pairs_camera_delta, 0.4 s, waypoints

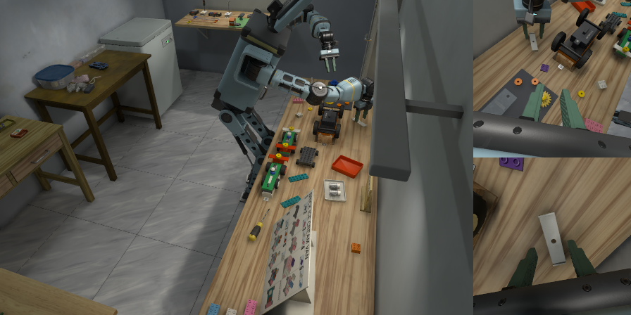R 713 -228 1911, 4 76 65, 87 -35 35, 49. L 570 -527 2004, 13 99 -7, -99 13 -7, 27. Base. Camera 1127, -4 -76 -64

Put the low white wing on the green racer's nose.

R: position x=+3 y=+15 z=+18 rotation rx=+0.0 ry=-0.6 rz=-0.2 | L: position x=+0 y=+0 z=+0
